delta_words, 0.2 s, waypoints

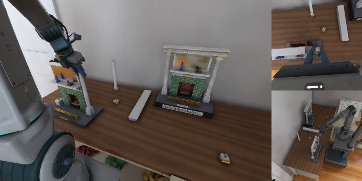R -270 258 581, 16 93 34, 92 -1 -40, 24. Base. Camera 525, -1 52 85, 100 2 0

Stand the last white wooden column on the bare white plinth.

R left 1 up 40 away 2 tipaway 0 B500500500
